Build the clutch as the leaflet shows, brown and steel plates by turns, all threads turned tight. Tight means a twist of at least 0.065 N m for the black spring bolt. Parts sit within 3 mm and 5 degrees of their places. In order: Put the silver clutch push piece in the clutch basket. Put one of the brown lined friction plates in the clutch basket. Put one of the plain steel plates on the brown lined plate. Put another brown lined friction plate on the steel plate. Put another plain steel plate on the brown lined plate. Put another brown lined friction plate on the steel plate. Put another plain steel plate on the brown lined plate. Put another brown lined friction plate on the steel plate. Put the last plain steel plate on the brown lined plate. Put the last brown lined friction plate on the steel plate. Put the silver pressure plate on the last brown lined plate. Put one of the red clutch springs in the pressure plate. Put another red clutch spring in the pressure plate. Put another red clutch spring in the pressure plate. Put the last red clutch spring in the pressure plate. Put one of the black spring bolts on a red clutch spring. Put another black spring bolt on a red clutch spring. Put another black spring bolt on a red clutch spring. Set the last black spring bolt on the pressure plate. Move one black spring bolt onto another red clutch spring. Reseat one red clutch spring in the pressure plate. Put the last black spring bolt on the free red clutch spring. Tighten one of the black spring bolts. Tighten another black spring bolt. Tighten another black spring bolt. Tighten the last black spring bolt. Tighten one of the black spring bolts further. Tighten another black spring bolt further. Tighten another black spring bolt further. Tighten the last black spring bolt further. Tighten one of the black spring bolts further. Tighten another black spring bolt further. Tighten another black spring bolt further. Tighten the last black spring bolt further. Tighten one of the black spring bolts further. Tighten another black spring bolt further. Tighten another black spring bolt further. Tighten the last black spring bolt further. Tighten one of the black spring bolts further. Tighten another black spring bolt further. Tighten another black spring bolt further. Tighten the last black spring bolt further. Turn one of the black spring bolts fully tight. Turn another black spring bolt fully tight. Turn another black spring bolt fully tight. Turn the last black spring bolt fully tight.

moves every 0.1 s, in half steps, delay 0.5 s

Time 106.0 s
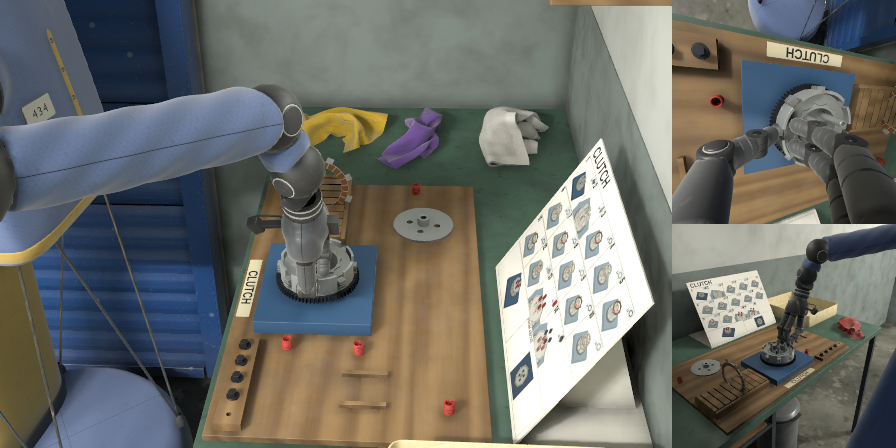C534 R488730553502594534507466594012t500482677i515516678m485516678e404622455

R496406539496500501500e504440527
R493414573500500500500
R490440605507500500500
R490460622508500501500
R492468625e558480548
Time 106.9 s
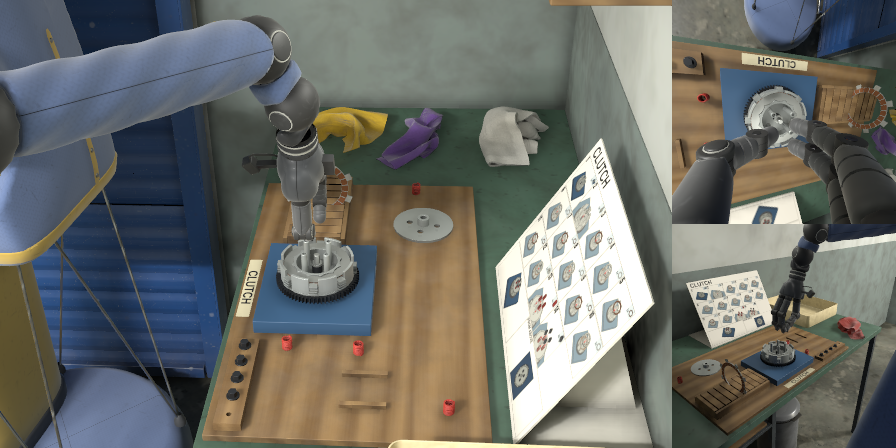C534 R487709570503594534507466594012t500482677i515516678m485516678e410610464

R504502600475500503500
R503502595476500500500
R502504594476500500500
R504508583478500500500e555468635
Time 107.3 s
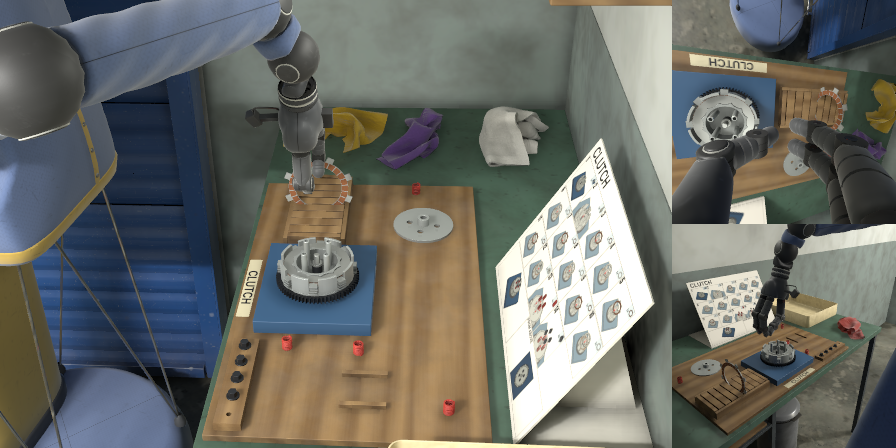C534 R486705596502596528507472596012t500482677i515516678m485516678e428601484

R504516568481500501500e541478615
R501522543488500501500e529496573
R499524520
R498516504
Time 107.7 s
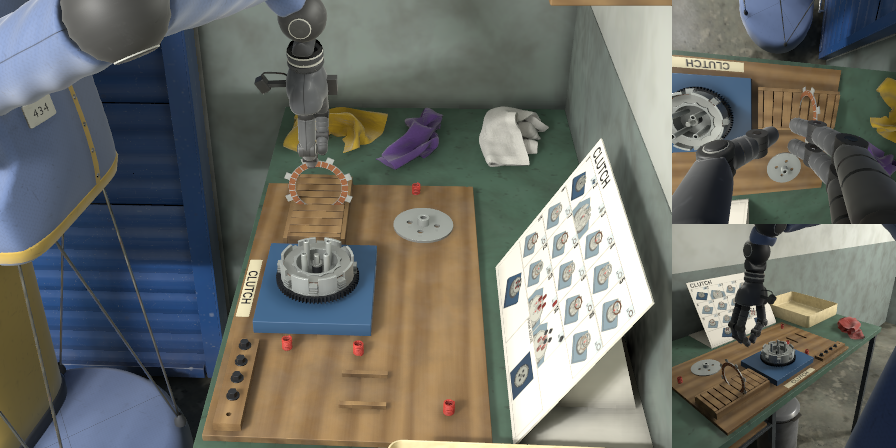C534 R488706615501599511507489599012t500482677i515516678m485516678e445593513

R498508501
hold
hold
hold
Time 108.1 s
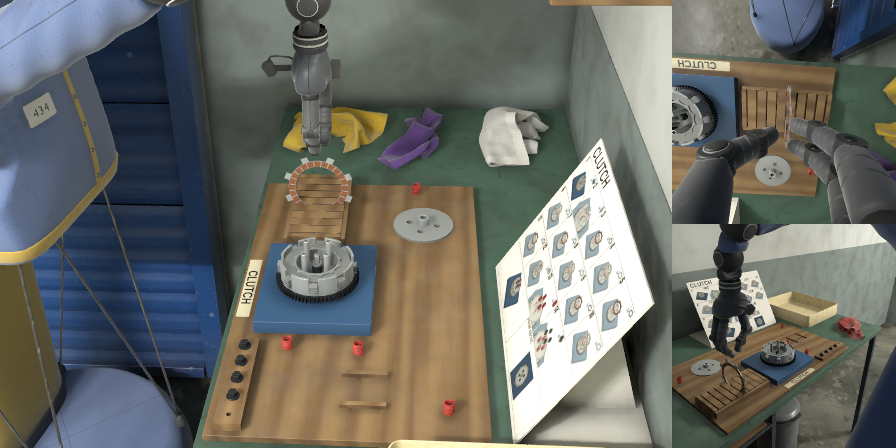C534 R488710627500600499508501600012t500482677i515516678m485516678e452590530

hold
R499512506
R499524508
R499532508
